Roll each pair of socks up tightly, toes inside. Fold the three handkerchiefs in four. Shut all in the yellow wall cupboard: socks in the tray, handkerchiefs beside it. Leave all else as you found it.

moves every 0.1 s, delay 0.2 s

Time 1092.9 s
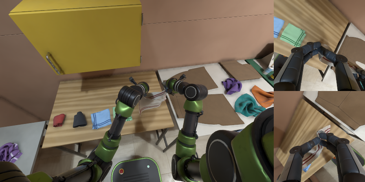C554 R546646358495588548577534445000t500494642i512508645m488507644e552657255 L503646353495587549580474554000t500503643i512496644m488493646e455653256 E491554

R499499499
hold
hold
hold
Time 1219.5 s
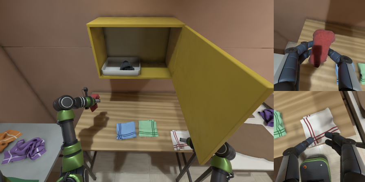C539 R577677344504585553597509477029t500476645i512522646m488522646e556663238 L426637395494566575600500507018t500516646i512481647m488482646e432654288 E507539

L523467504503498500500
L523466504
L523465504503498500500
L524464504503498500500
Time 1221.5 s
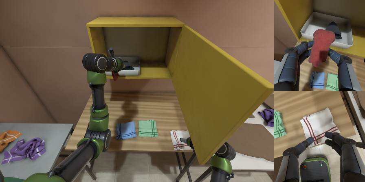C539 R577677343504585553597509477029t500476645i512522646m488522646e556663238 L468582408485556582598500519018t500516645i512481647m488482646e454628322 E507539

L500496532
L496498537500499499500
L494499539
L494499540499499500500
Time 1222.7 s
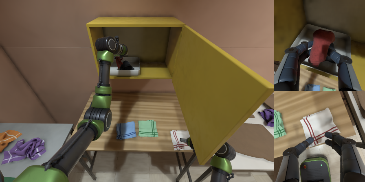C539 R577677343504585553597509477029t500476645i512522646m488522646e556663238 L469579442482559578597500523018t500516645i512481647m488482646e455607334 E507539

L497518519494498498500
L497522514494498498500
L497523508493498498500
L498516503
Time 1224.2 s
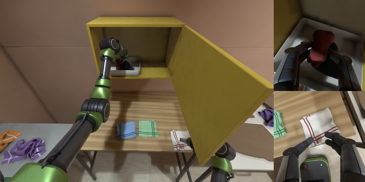C539 R577677343504585553597509477029t500476645i512522646m488522646e556663238 L467591454480569569596500527018t500516645i512481647m488482646e454599338 E507539

L491506499500499499500
L490506499499499499500
L490507498
L490508498499498500500
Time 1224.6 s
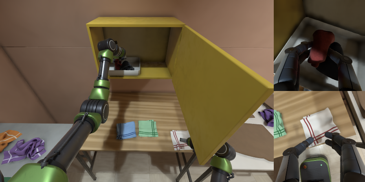C539 R577677343504585553597509477029t500476645i512522646m488522646e556663238 L464592454480569569596500528018t500516645i512481647m488482646e452600337 E507539

L490509499
L491509499
L492510499499499500500
L493510499
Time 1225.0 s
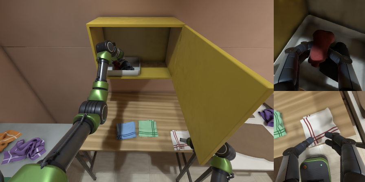C539 R577677343504585553597509477029t500476645i512522646m488522646e556663238 L461595454479570568596500529018t500516645i512481647m488482646e451601337 E507539

L494510499500499500500
L494509499500499500500
L495509498
L495509498500499500500
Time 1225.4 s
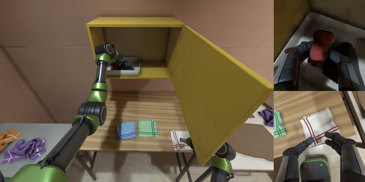C539 R577677343504585553597509477029t500476645i512522646m488522646e556663238 L458599454478571567595500530018t500516645i512481647m488482646e449603336 E507539

L496508498
L497505499
hold
hold
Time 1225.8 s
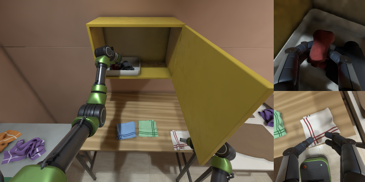C539 R577677343504585553597509477029t500476645i512522646m488522646e556663238 L457602454478571567595500531018t500516645i512481647m488482646e449605336 E507539

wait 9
L502499499500501500500
L503499498500502500500
L505499498500503500500
L505500498500504500500
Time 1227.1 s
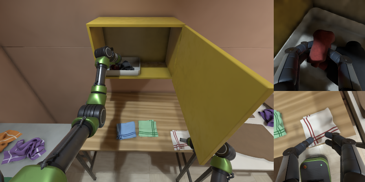C539 R577677343504585553597509477029t500476645i512522646m488522646e556663238 L456603454478571567595500531018t500516645i512481647m488482646e449605335 E507539

L506500499500504500500
L506500499500504500500
L507499498500505500500
L508499498500505500500
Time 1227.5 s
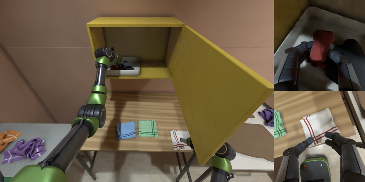C539 R577677343504585553597509477029t500476645i512522646m488522646e556663238 L458603454480571568596500527018t500516645i512481647m488482646e449605335 E507539

L508499498500505500500
L508500498500505499500
L509500498500505499500
L508499498500506500500
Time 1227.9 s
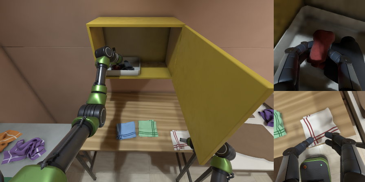C539 R577677343504585553597509477029t500476645i512522646m488522646e556663238 L461603454484571569597501522018t500516645i512481647m488482646e449605336 E507539

L509499499500505500500
L509499499500505500500
L509500499500505500500
L509500498500505500500
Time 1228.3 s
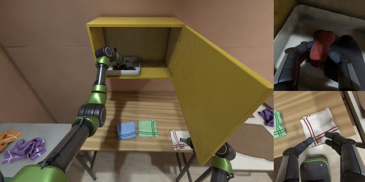C539 R577677343504585553597509477029t500476645i512522646m488522646e556663238 L464603454488571570599500516018t500516645i512481647m488482646e449605336 E507539

L508499498500505500500
L508499498500505500500
L507499498500504500500
L507499498500504500500
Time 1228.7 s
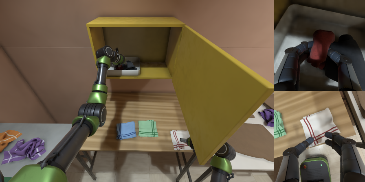C539 R577677343504585553597509477029t500476645i512522646m488522646e556663238 L467603454492571570599500511018t500516645i512481647m488482646e449604336 E507539

hold
L503499499
L501500499
hold
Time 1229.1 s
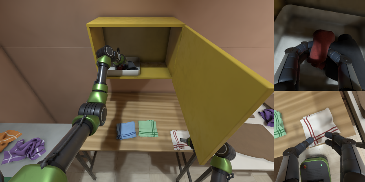C539 R577677343504585553597509477029t500476645i512522646m488522646e556663238 L469603454495571570600500506018t500516646i512481647m488482646e450603336 E507539

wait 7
L501499498
L503499498501499500500
L506500497
L507500497
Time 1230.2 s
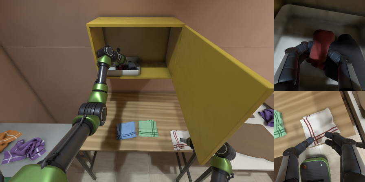C539 R577677343504585553597509477029t500476645i512522646m488522646e556663238 L469603454496571570600500506018t500516646i512481647m488482646e450603336 E507539

L508499497500499500500
L508498498
L508499498500499500500
L507499498500499500500
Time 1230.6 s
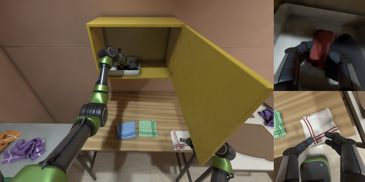C539 R577677343504585553597509477029t500476645i512522646m488522646e556663238 L471604453495571571600500507018t500516646i512481647m488482646e451604336 E507539

L507499498
L507499498500499500500
L507499498
L507499498500499500500
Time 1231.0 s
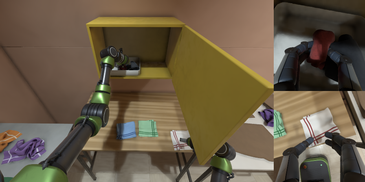C539 R577677343504585553597509477029t500476645i512522646m488522646e556663238 L474604453494571570600500508018t500516646i512481647m488482646e453604336 E507539

hold
L502499498
hold
hold
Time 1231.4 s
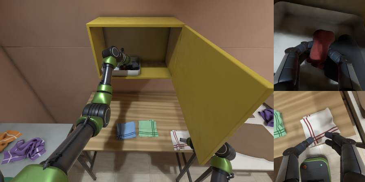C539 R577677343504585553597509477029t500476645i512522646m488522646e556663238 L476604453493571570600500509018t500516646i512481647m488482646e454604336 E507539

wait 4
Lt500501500i500501500
Lt500502500i500499500m500499500
Lt500504500m500498500
Lt500504500i500499500
Lt500504500m500498500
Lt500501500m500499500
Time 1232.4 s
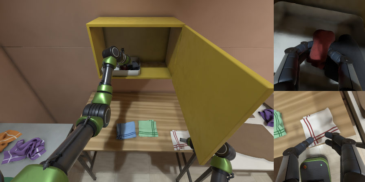C539 R577677343504585553597509477029t500476645i512522646m488522646e556663238 L476604453493571570600500509021t500518646i512480647m488481647e454604336 E507539

L499499498t500503500i500498500m500497500
L499498498
hold
Lm500499500
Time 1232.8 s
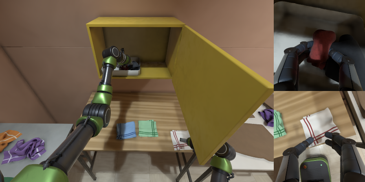C539 R577677343504585553597509477029t500476645i512522646m488522646e556663238 L476604453493571570600500509027t500522646i512479647m488478647e454604335 E507539

Lt500503500i500497500m500498500
L499499498m500498500
Lt500502500
hold
Lt500503500i500497500m500497500
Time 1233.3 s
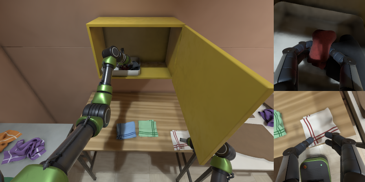C539 R577677343504585553597509477029t500476645i512522646m488522646e556663238 L476603452493571570600500509033t500526646i512476647m488476647e454604335 E507539

L499498498
Lt500502500
Li500500499
Lt500503500i500498500m500497500
L499499499
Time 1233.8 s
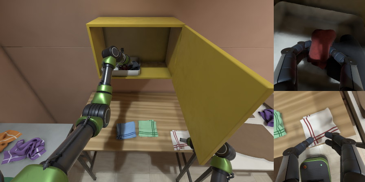C539 R577677343504585553597509477029t500476645i512522646m488522646e556663238 L476603452493571570600500509039t500528646i512473647m488473647e454604335 E507539

Lt500502500m500498500
Li500499500
Lt500503500i500497500m500497500
L499498498
Lm500498500
Lt500501500
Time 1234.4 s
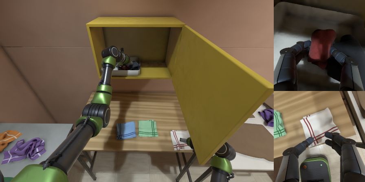C539 R577677343504585553597509477029t500476645i512522646m488522646e556663238 L475603452493571570600500509044t500531646i512471647m488470647e454604335 E507539

Lt500503500i500497500m500497500
L499499498
Lm500498500
Lt500501500
Lt500504500i500497500m500497500
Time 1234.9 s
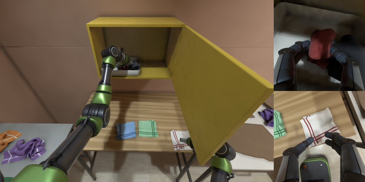C539 R577677343504585553597509477029t500476645i512522646m488522646e556663238 L475603452493571570600500509051t500534646i512467647m488467647e454604335 E507539

hold
L499498498t500504500
Lm500499500
Lt500505500i500497500m500497500
hold
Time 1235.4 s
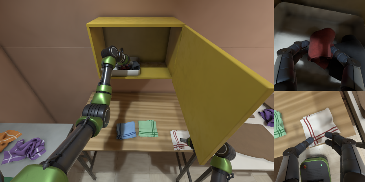C539 R577677343504585553597509477029t500476645i512522646m488522646e556663238 L475603452493571570600500509057t500538646i512464647m488464647e453605335 E507539

hold
hold
hold
L500498498
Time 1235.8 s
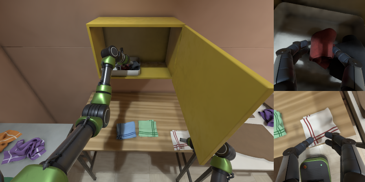C539 R577677343504585553597509477029t500476645i512522646m488522646e556663238 L475603452493571570600500509064t500542646i512462647m488461647e453605335 E507539

L500494495t500500499
L500489491t500499500
L501484486t500499500
L502481483t500498500
L503478482501500500500
L503477481502501500500t500499500
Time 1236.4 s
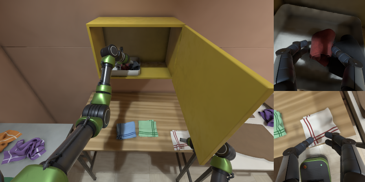C539 R577677343504585553597509477029t500476645i512522646m488522646e556663238 L475600450493571570600500509063t500542645i512461647m488461647e453605335 E507539

L504477479503502500500
L504477478503502500500
L505479476503502500500
L505481475503502500500
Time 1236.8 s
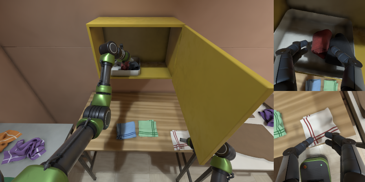C539 R577677343504585553597509477029t500476645i512522646m488522646e556663238 L476593444494569572600500508062t500540645i512461647m488461647e454607334 E507539

L505485473503503500500
L505487472503503500500
L504489471503503500500
L504491470503503500500
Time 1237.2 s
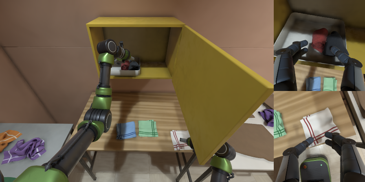C539 R577677343504585553597509477029t500476645i512522646m488522646e556663238 L478587436496567574600500506062t500540645i512461647m488461647e455610333 E507539

L504492470503503500500
L504494471503503500500
L504495472
L503497473502502500500
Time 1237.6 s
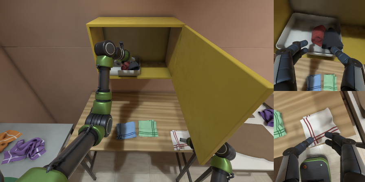C539 R577677343504585553597509477029t500476645i512522646m488522646e556663238 L479584427499564577600500502062t500540645i512461647m488461647e455615330 E507539

L502498478
hold
L500499494
hold
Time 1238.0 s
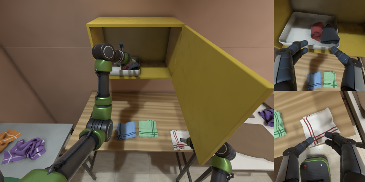C539 R577677343504585553597509477029t500476645i512522646m488522646e556663238 L481582419501562579600500499062t500540645i512461647m488461647e456620327 E507539

hold
L503506495505499495500
L506513491509498490500
L509518486512498485500
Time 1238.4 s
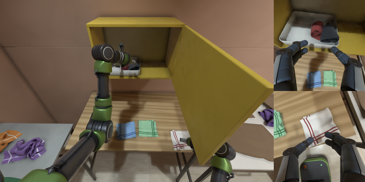C539 R577677343504585553597509477029t500476645i512522646m488522646e556663238 L481582417501562579600500499062t500540645i512461647m488461647e456620327 E507539

L509516483513497483500
L509515479513497482500
L509515477512497482500
L509516476511498482500
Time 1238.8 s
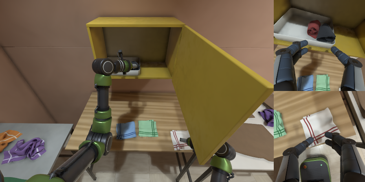C539 R577677343504585553597509477029t500476645i512522646m488522646e556663238 L484587414507551586599483501062t500540645i512461647m488461647e455631319 E507539

L508519476510497481500
L506525476508497480500
R499500500i500501500m500501500 L506531477506496479500
R495502502500500498500 L506539477504496479500
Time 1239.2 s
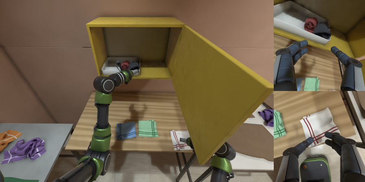C539 R577677343504585553597509477029t500476645i512522646m488522646e556663238 L487593406514537592593463501062t500540645i512461647m488461647e454645304 E507539

R489505504500499497500t500499500i500502500 L508544475502496479500
R485508507500499495500i500501500m500501500 L510548472500496480500
R482509508500499495500t500498500i500502500m500502500 L511548468499496480500
R481509509500499494500i500501500 L512547465499496481500
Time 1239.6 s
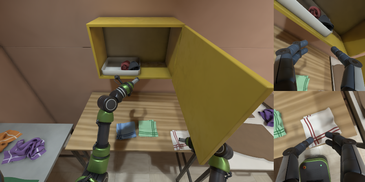C539 R575678345506585553597507478031t500476645i512524647m488523646e556663238 L489606399518530594581442503062t500540645i512461647m488461647e452656286 E507539

R481509509500499494500t500498500i500502500m500502500 L512546462499496481500
R480510510500498494500 L511544459499495481500
R479510511500498494500t500498500i500502500m500502500 L510541457499495481500
R478508512500498493500 L509535456499494480500
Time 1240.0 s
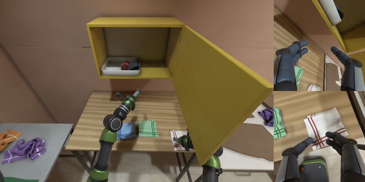C539 R570682348511584552598500479034t500474645i512525647m488525646e555663238 L493621388520527594566425508062t500540645i512461647m488461647e449662265 E507539

R478507512500498493500t500498500i500502500m500502500 L507530456500494480500
R477506512500498493500 L506524458500493480500
R477505513501498494500 L506522460501493480500
R476503514500499495500 L508527462499493482500
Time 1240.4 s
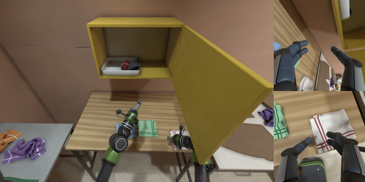C539 R563685352516584552598493481038t500472645i512527647m488527646e555663239 L496633374520524595547413512062t500540645i512461647m488461647e443663246 E507539

R476502514499499497500 L511535462498494484500
R476501514498499499500 L512542463496496488500
R476500515498498500500 L512546465495497490500
R476499516497498501500 L511547466494497493500
